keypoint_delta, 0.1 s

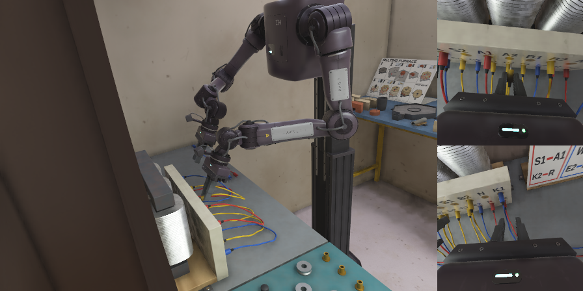R -148 484 1053, -48 87 -15, -29 0 96, 23. L -109 531 852, -45 87 -21, -42 0 91, 13. Base. Camera 1485, -5 38 92, 99 12 0

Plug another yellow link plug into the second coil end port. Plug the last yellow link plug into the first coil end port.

R500500500 L498500498507501488496501512 B500500500
